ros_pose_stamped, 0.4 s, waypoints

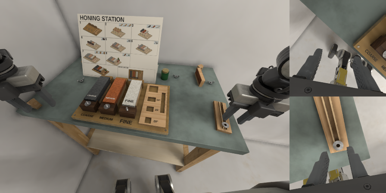R 273 -318 70, 0 1 -100, -40 -92 -1, 35. L 350 309 112, 0 0 -100, 26 -97 0, 58. Base. Head -5 48. Camera 118 -7 383, 66 -6 -75, -9 -100 0
right_pose: {position: {x: 0.2734, y: -0.3178, z: 0.0702}, orientation: {x: -0.979, y: 0.206, z: 0.000, w: 0.003}}
right_gripper: {position: 0.0348}
left_pose: {position: {x: 0.3502, y: 0.3088, z: 0.1121}, orientation: {x: 0.992, y: 0.130, z: 0.002, w: 0.001}}
left_gripper: {position: 0.0576}
base: {forward: 0.0000, left: 0.0000, turn_left: 0.000}
head: {pan: -0.087, tilt: 0.843}

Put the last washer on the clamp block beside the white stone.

right_pose: {position: {x: 0.2733, y: -0.3188, z: 0.0306}, orientation: {x: -0.979, y: 0.206, z: 0.000, w: -0.003}}
left_pose: {position: {x: 0.3504, y: 0.3090, z: 0.1120}, orientation: {x: 0.992, y: 0.130, z: 0.002, w: 0.001}}
